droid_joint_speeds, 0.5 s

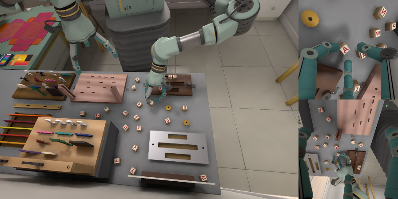R joints 108 47 -82 123 -111 124 76, 380 -201 280, 0 0 -100, -77 64 0, 142, tips 0 -82 147, 71 41 147, -71 41 147. L joints 87 22 -110 117 -152 71 51, 479 -12 49, 39 -31 -87, 67 -55 50, 38, tips 0 27 147, 23 -14 146, -23 -14 146. Torso joints 346. Base. Camera 812 -42 640, -49 3 -87, 18 98 -7

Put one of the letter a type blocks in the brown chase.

[0.00, 0.00, 0.00, 0.00, 0.00, 0.00, 0.00, 0.00, 0.000, 0.000, 0.000, 0.000, 0.000, 0.000, 0.000, 0.000, 0.000, -0.10, -0.05, -0.01, -0.13, -0.05, -0.05, 0.00, 0.76, 0.000, -0.008, 0.000, -0.006, 0.006, 0.000, 0.006, 0.005, 0.000, 0.000, 0.000, 0.000, 0.000]
